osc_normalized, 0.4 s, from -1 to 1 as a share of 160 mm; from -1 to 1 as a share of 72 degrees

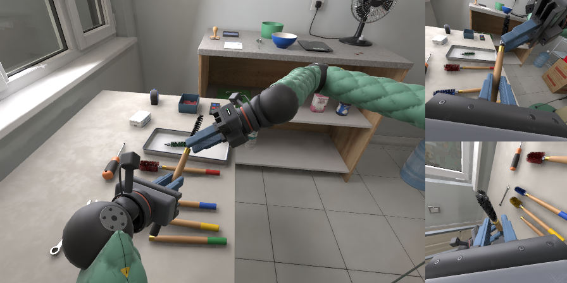R 796 -114 245, 83 30 -47, -29 -50 -82, 24. L 821 -35 199, -17 -91 -37, -98 19 0, 16. Camera 680 309 577, 14 -79 -59, -98 -20 4

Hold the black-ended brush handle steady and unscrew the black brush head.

[0.028, 0.028, 0.034, 0.050, 0.371, -0.253, 0.57, 0.000, -0.001, 0.000, 0.000, 0.000, 0.000, 1.00]
